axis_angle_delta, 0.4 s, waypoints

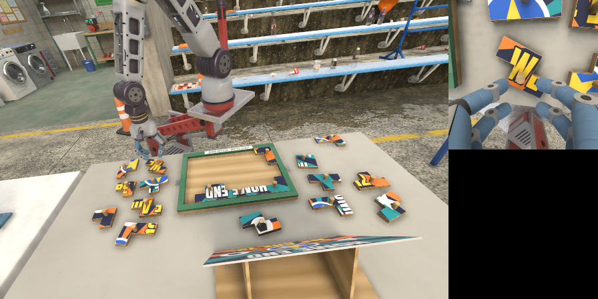R 247 -420 857, 1 0 -100, -67 -74 -1, 34, tips 19 -25 146, 18 24 146, -18 25 147, -18 -25 147. Base. Camera 872 -768 1335, -48 63 -61, 83 55 -8

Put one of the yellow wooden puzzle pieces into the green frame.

position: 0.3 0.3 -1.9; rotation: 0.09 -0.40 0.91 0.6; gripper: 1.6; thumb: 0.0 1.0 0.0; index: 0.0 -1.0 0.0; middle: 0.0 -1.1 0.0; ring: 0.0 1.1 0.0
base: 0.0 0.0 0.0
